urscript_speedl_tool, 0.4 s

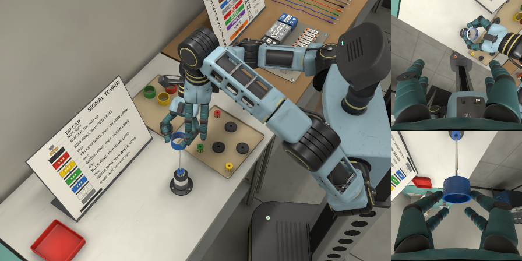R -55 1023 706, -23 76 -60, 93 0 -36, 46, tips 18 -31 131, 19 31 131, -19 23 130, -19 -23 130. L 7 816 642, 0 100 0, 9 0 100, 112, tips 19 66 131, 19 -66 131, -19 -66 131, -19 66 131. Base. Camera 1331, 0 81 59, 100 0 0

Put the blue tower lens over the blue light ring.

speedl(in_tool([0.083, -0.002, 0.098, 0.00, 0.00, 0.00]), a=5) # right
rq_move(184) # right
set_thumb([0.000, 0.000, 0.000]) # right
set_index([0.000, 0.000, 0.000]) # right
set_middle([0.000, 0.000, 0.000]) # right
set_ring([0.000, 0.000, 0.000]) # right
speedl(in_tool([0.000, 0.000, 0.000, 0.00, 0.00, 0.00]), a=5) # left
rq_move(0) # left
set_thumb([0.000, 0.000, 0.000]) # left
set_index([0.000, 0.000, 0.000]) # left
set_middle([0.000, 0.000, 0.000]) # left
set_ring([0.000, 0.000, 0.000]) # left
set_base([0.000, 0.000, 0.000])
